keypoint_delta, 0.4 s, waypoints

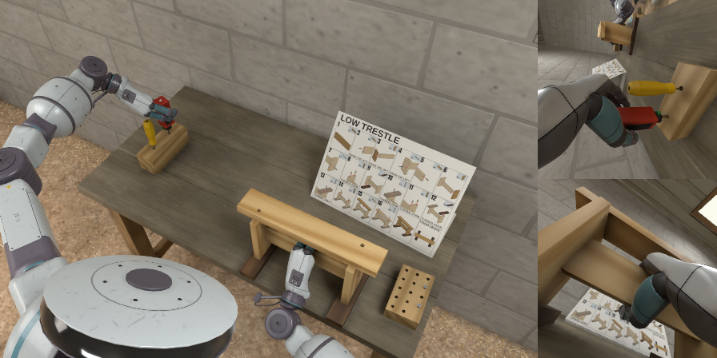R 80 1121 714, 46 19 86, 10 -98 17, 23, tips 21 30 150, 30 79 150, 7 66 151. L -403 1035 1182, 48 71 51, -72 0 69, 57, tips 21 -19 154, 29 -97 155, 6 -97 154. Base. Camera 1222, -3 77 64, 100 4 0

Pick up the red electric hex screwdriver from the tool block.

R500499500501487502498518498t503540486i500485497m500492497 L500500500508499492492499507t500494500i500505500m500505500 B500500500
